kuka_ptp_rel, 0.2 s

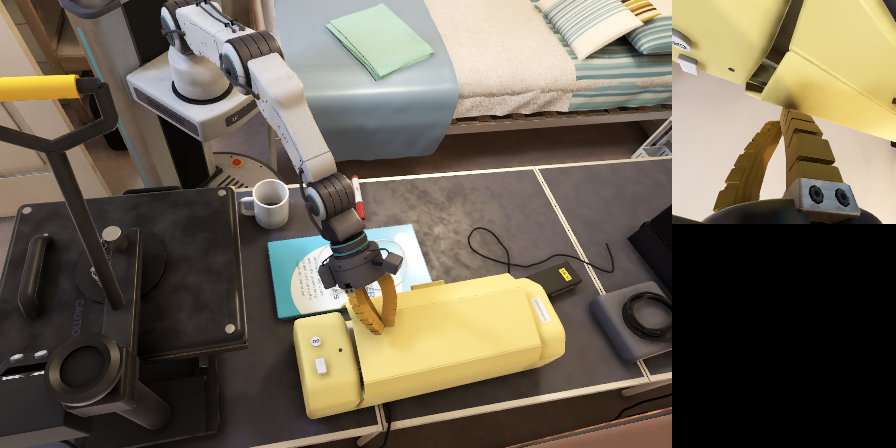R joints 23 64 52 13 150, 762 -292 182, 72 -30 -63, 4 92 -39, 1. Torso joints 408. Camera 782 -585 886, -24 50 -83, 82 56 10

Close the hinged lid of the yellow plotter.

PTP_REL {A1 -0.34, A2 0.02, A3 3.84, A4 -3.98, A5 0.04}
GRIP(1.1)
